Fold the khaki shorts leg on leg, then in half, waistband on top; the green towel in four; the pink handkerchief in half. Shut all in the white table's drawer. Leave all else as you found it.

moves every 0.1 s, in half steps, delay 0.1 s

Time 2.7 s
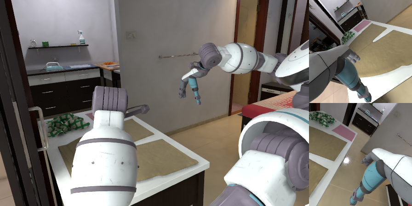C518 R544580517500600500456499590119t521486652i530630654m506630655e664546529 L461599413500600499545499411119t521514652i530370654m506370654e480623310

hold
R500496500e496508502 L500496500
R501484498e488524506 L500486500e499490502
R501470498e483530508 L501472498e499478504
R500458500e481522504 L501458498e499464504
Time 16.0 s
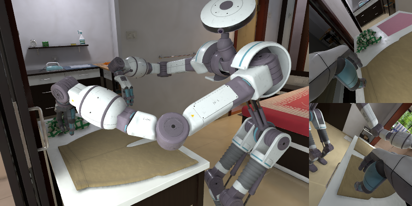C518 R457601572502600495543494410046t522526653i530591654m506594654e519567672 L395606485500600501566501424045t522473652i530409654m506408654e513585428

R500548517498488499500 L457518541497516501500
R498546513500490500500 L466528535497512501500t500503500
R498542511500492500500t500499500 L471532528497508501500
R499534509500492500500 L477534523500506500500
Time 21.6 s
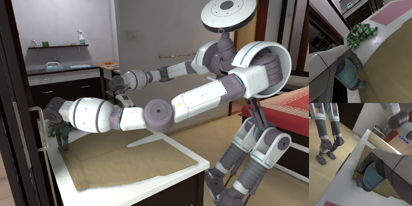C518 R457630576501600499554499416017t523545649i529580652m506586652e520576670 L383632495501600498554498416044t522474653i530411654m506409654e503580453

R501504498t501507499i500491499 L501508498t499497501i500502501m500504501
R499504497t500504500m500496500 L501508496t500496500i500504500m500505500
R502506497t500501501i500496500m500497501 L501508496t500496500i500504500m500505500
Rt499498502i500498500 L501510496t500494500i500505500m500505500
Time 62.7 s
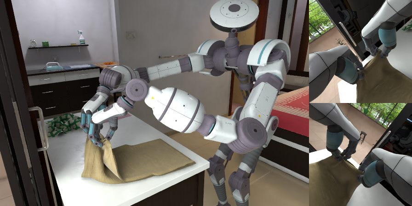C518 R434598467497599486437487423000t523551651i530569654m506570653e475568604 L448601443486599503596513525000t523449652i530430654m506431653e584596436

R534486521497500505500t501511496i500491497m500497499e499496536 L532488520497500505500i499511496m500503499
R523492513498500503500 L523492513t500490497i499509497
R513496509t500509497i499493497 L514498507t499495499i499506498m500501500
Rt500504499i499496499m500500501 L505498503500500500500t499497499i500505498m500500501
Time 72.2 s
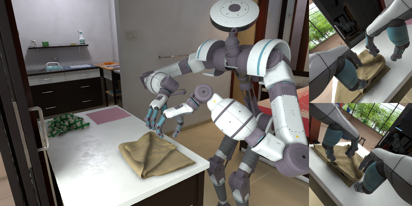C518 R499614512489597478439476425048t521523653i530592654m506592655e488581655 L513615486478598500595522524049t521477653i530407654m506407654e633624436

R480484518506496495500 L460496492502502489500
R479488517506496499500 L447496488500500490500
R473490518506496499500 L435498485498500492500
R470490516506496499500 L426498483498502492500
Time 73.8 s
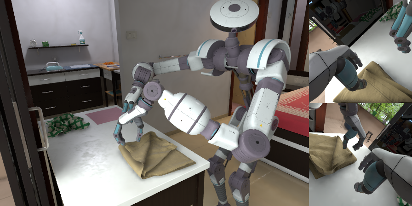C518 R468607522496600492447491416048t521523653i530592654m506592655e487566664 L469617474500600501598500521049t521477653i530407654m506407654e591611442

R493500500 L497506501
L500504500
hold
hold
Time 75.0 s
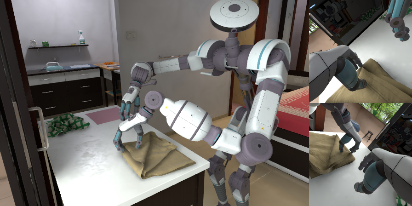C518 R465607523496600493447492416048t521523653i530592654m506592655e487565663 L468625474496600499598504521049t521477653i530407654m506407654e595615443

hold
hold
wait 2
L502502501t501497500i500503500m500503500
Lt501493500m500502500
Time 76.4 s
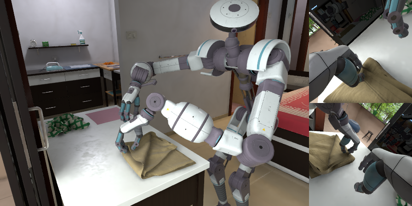C518 R465607523496600493447492416048t521523653i530592654m506592655e487565663 L469627474495600499597505522014t523454650i530422652m506417653e597617444

L502500501t500496500i500504500m500504500
Lt500495499i500505499m500504499
L503502502t500495499i500506499m500504500
Lm500504500
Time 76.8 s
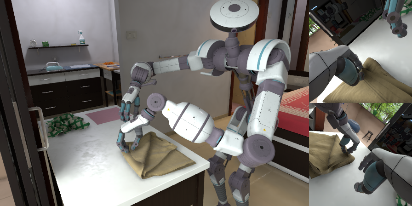C518 R465607523496600493447492416048t521523653i530592654m506592655e487565663 L469627475495600499598505521006t523450649i530425653m506422653e598617443

Lt500496499i499505499m500503500
L503500499t500495499i499506499m500503500
hold
Li500507498m500503499
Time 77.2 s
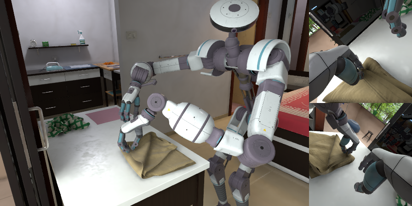C518 R465607523496600493447492416048t521523653i530592654m506592655e487565663 L470627475495600499598505521002t523448649i529427653m506425653e598617443

L502500501t500493498i500508498m500504499
hold
L504500501
Lt501492498i500509497m500502500
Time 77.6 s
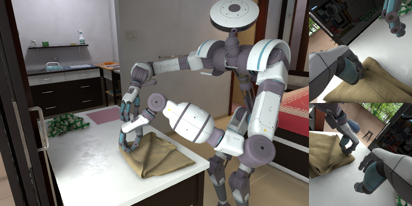C518 R465607523496600493447492416048t521523653i530592654m506592655e487565663 L470627475495600499598505521000t523448650i529427654m506429652e598617443

hold
Lm500502500
Lt500491497i500510497
hold
Lm500502500
Li500511497
L502496501t500490497
L504490501499500502500i499511496e503494492
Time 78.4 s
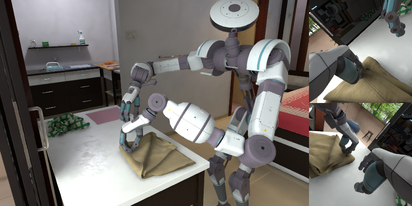C518 R465607523496600493447492416048t521523653i530592654m506592655e487565663 L471627475495600499598505521000t523447651i530427654m506432653e599617443

L506482502i499512496m500501499
L511476502499502504500t501490496m500502499
L513470502499502504500
L520470499499502504500
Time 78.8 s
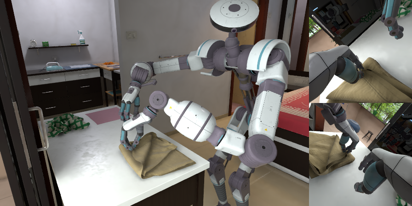C518 R465607523496600493447492416048t521523653i530592654m506592655e487565663 L472624475493600499598507521000t522447651i530427655m506433652e599616442

L523468501498502506500
L530472502499502509500
L533474501499504512500
L539478500498506513500
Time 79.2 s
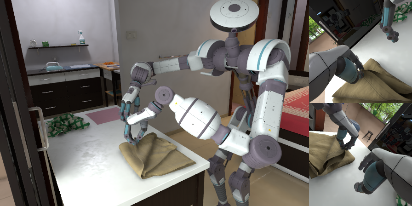C518 R465607523496600493447492416048t521523653i530592654m506592655e487565663 L476618476488599498597512519000t522447651i530428655m506434652e603616440

R500498500 L542482499497506515500
L544484499497506515500
L547486498499506516500
L547488498500506514500e565506479
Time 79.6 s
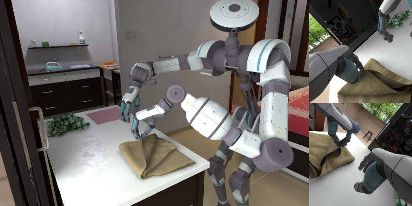C518 R465607523496600493447492416048t521523653i530592654m506592655e487565663 L484613476478598496596522515000t522447651i530427655m506434652e613618437

L547494498500504514500e567504480
L544494499500504514500e568506486
L546500500498506513500
L545504502497506515500
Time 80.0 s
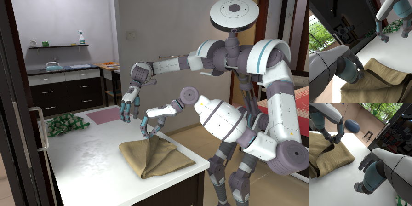C518 R465607523496600493447492416048t521523653i530592654m506592655e487565663 L493611476468595496594533512000t522447651i530427655m506434652e627620433

R500502500 L545510502499506516500
L545512502501504516500
L544514499500504514500
L545518502499504516500
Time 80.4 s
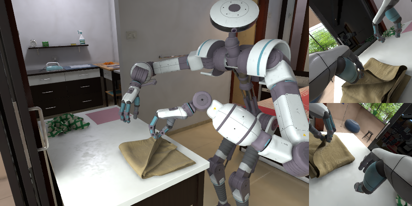C518 R465607523496600493447492416048t521523653i530592654m506592655e487565663 L501612476458590496590543508000t522447651i530427655m506434652e642622433

L542520502499506516500
L540522501500506514500
L536522501501504513500
L533526501500504510500
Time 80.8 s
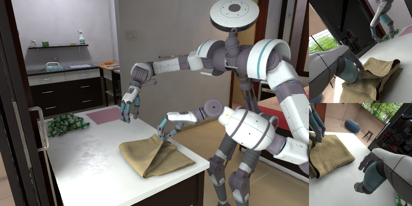C518 R465607523496600493447492416048t521523653i530592654m506592655e487565663 L510616477448585497585552504000t522447651i530427655m506434652e659623434

L529530500500504507500
L523526499500504507500
L517524500501504506500
L513518499e529494500
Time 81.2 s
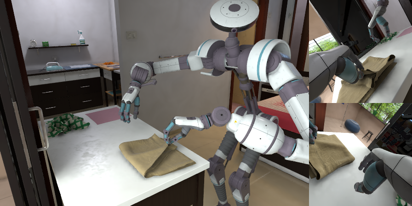C518 R465607523496600493447492416048t521523653i530592654m506592655e487565663 L516621477443582499582557502000t522446651i530427655m506434652e671623437

L508512498e517496500
L504508501499500502500e510498500
L502504501e504500501
hold
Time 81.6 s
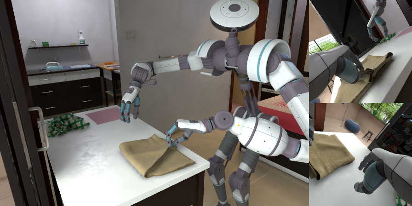C518 R465607523496600493447492416048t521523653i530592654m506592655e487565663 L518624477441581499581559501000t522446651i530427655m506434652e675622437

hold
hold
L500500500501500498500
hold
L500498500501500496500t501495499i499510497m500499501
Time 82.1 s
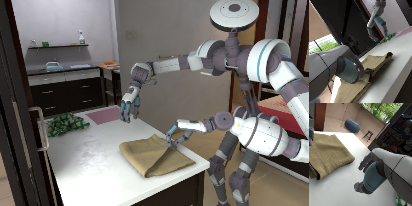C518 R465607523496600493447492416048t521523653i530592654m506592655e487565663 L518624477442581499581558501000t522446651i530427655m506434652e675622437

L500498500500500493500t500503501i500504499m500496502
L503496499500500493500t500512502i500498499m500491502
L503498499500500493500t500509502i500500499m500495501
L506496499500500493500t501512502i500496500m500494501
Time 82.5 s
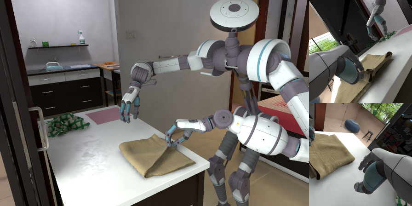C518 R465607523496600493447492416048t521523653i530592654m506592655e487565663 L518624477445583500583555501005t521453652i530428654m506429654e673621435

L506496499500500493500t500505501i500498501m500498501
L506496499500500493500t500506500i500495500m500495500
L506496499500500490500t500501500i500499500m500498500
L507494500500500486500t500503500i500496500m500496500
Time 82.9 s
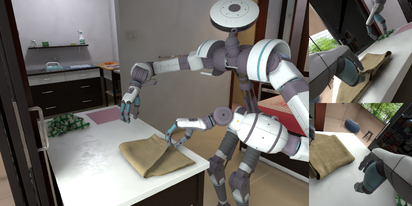C518 R465607523496600493447492416048t521523653i530592654m506592655e487565663 L519623476449586500586551501017t521461653i530424654m506424654e672619433

L513494499499500480500t500501500i500498500m500498500
L517494500499502477500t500504500i500495500m500495500
L521492498500502476500t500501500i500499500m500499500
L521492498500500476500t500504500i500496500m500496500
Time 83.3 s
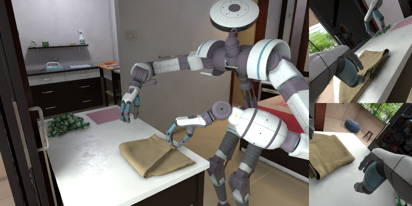C518 R465607523496600493447492416048t521523653i530592654m506592655e487565663 L522622476461592500592539501023t521464653i530420654m506420654e668614428

L518490498501500477500t500501500i500499500m500499500
L514486497500498478500t500505500i500495500m500495500
L511478495501496481500t500501500i500499500m500499500
L508468496500494483500t500504500i500496500m500496500
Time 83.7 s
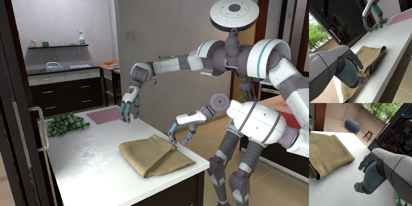C518 R465607523496600493447492416048t521523653i530592654m506592655e487565663 L527620476475597500597525502030t521467653i530417654m506417654e662610424

L508458496500494483500t500501500i500499500m500499500
L507448497499494484500t500505500i500496500m500496500
L505446496500496486500t500501500i500499500m500499500
L503454495501496488500t500504500i500496500m500496500
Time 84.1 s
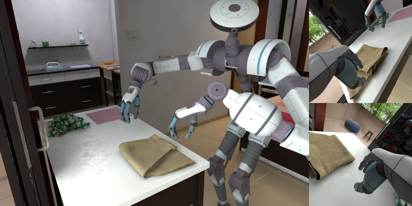C518 R465607523496600493447492416048t521523653i530592654m506592655e487565663 L528611475486599499599514506036t521470653i530414655m506414654e653606421

L501466496501496491500t500506500i500494500m500494500
L501482498t500507500i500494500m500494500
L500492500499500497500
hold
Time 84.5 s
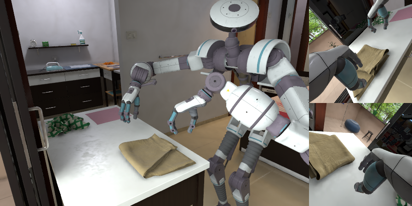C518 R465607523496600493447492416048t521523653i530592654m506592655e487565663 L529605474491600500599509508048t521476653i530408655m506408654e646603419

Lm500499500
L500502500
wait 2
L498502499
hold
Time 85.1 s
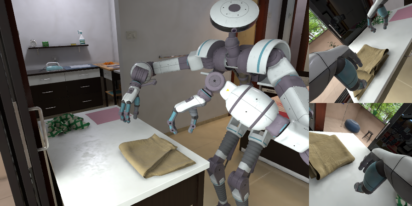C518 R465607523496600493447492416048t521523653i530592654m506592655e487565663 L529605474492600499599508508050t521477653i530407655m506407654e646603419

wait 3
B500499500
B500496500
B500493500
B501490500
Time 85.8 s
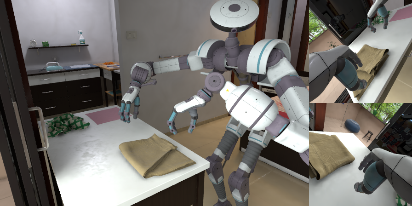C518 R465607523496600493447492416048t521523653i530592654m506592655e487565664 L529606475491600500599509508050t521477653i530407655m506407654e646603419

B501488500
B501485500
B501482500
B501479501
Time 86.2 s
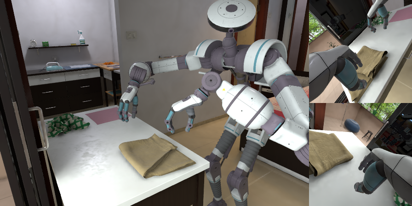C518 R462607527496600493447492416048t521523653i530592654m506592655e484565668 L526606478492600500599508508050t521477653i530407655m506407654e643603423

B501477501
B501475500
B502472500
B502470500
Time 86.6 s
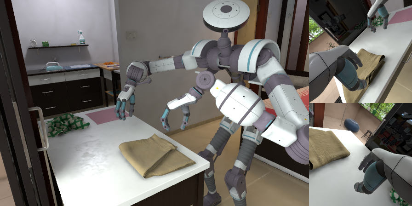C518 R457607534496600493447492416048t521523653i530592654m506592655e479565675 L521606486491600500599509508050t521477653i530407655m506407654e638603430

B502468501
B502466500
B502464501
B502463501
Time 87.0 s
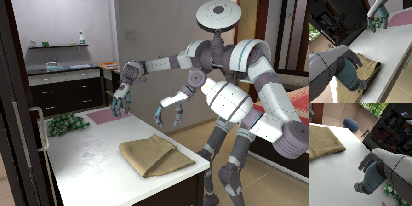C518 R450607544496600493447492415048t521523653i530592654m506592655e471565685 L513606496492600500599509508050t521477653i530407655m506407654e630603441

B502462501
B502460500
B502459500
B502458501
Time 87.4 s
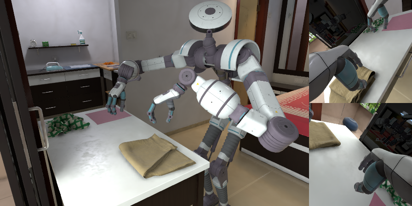C518 R441607556496600493447492415048t521523653i530592654m506592655e462565697 L505606508491600500599509508050t521477653i530407655m506407654e622603453

B503458501
B503457501
B503457500
B502456500
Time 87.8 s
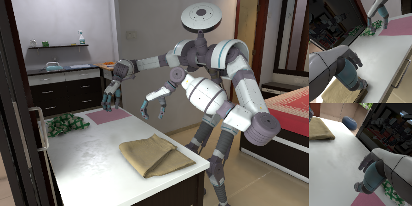C518 R431607570496600493448492415048t521523653i530592654m506592655e452565711 L495605522491600499599509508050t521477653i530407655m506407654e612603467

B502457500
B502457501
B502458501
B502458501
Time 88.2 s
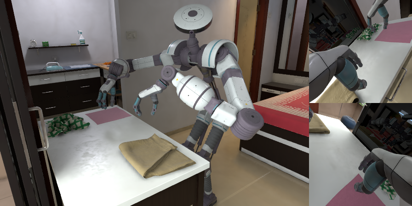C518 R421607584496600493448492415048t521523653i530592654m506592655e441565725 L485605536492600499599508508050t521477653i530407655m506407654e602603481

B503459500
B503460500
B502462501
B502463501
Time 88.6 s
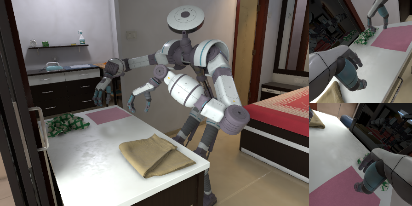C518 R411607597496600493448492415048t521523653i530592654m506592655e431565738 L475605549492600499599508509050t521477653i530407655m506407654e592603495

B502465501
B502466500
B502468500
B502470500
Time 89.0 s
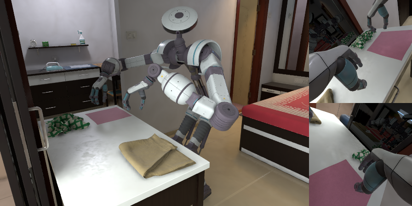C518 R403607608496600493448492415048t521523653i530592654m506592655e423565749 L467605561492600499599508509050t521477653i530407655m506407654e584603506

B501473501
B501475501
B501477500
B501480500
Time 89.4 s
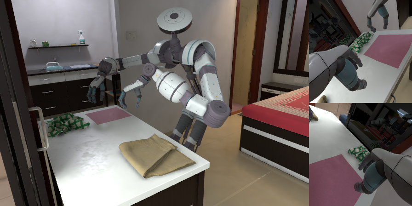C518 R396607618496600493448492415048t521523653i530592654m506592655e416565758 L460606570492600499599508509050t521477653i530407655m506407654e578603516

B501483500
B501485500
B501488500
B501491500
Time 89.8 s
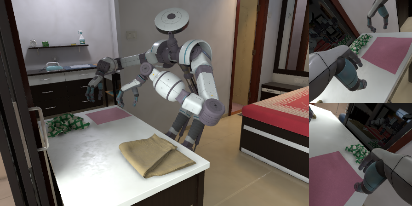C518 R392607624496600493448492415048t521523653i530592654m506592655e412565764 L456606576492600499599508509050t521477653i530407655m506407654e573603522

B500494500
B500496500
hold
hold
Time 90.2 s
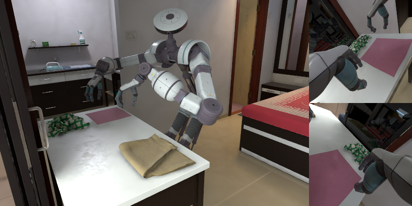C518 R390607626496600493448492415048t521523653i530592654m506592655e410565767 L454606578492600499599508509050t521477653i530407655m506407654e572603524

hold
R497500498500502500500 L494500498
R492500497500506500500 L488500496500502500500t501499500
R485500494500510500500t501501500 L475500495500504500500m500501500
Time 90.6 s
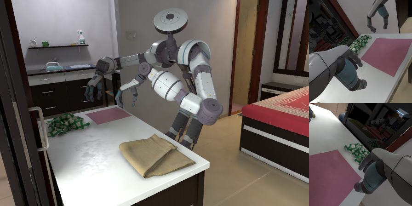C518 R390607626496600493448492415048t521523653i530592654m506592655e410565767 L454606578492600499599509509050t521477653i530407655m506407654e571603524

R480502491501516498500t501502500i500499500m500499500 L464502492501506498500t500498500i500501500
R472502488501522498500t501503500i500498500 L449504489499506497500t500497500i500502500
R464502485501526498500t500501500i500499500m500499500 L440504485499508497500t500493499i500505500m500502500
R461502483501530498500t500503500i500499500m500499500 L434504484498510499500t500499500i499500500m500500501
